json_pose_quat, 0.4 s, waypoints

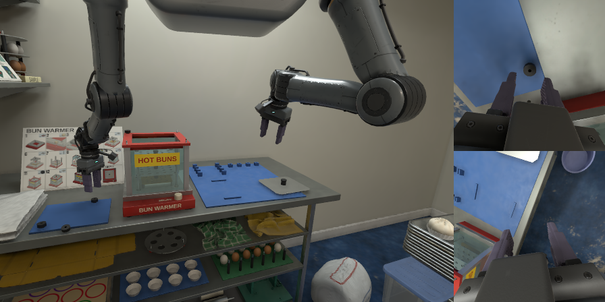R 295 -226 319, 34 0 -94, -67 -70 -24, 56. L 399 457 77, 0 0 -100, 96 -27 0, 42. Base. Camera -573 44 482, 96 -12 -25, -11 -99 5
{"right": {"position": [0.295, -0.226, 0.319], "rotation": [0.067, -0.908, 0.382, -0.158], "gripper": 0.056}, "left": {"position": [0.399, 0.457, 0.077], "rotation": [0.002, -0.798, -0.603, 0.000], "gripper": 0.042}, "base": [0.000, 0.000, 0.000]}

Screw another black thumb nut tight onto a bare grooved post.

{"left": {"position": [0.398, 0.458, 0.031]}}
